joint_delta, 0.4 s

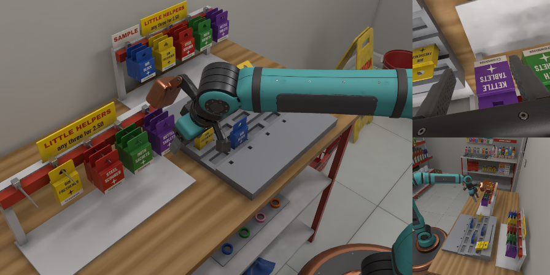R joints -12 -10 108 -15 61 37, 634 71 182, 41 -15 -90, 34 94 0, 69. Camera 313 716 854, 28 -68 -68, -91 -40 2

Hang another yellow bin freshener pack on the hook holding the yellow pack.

R619487548549446371500
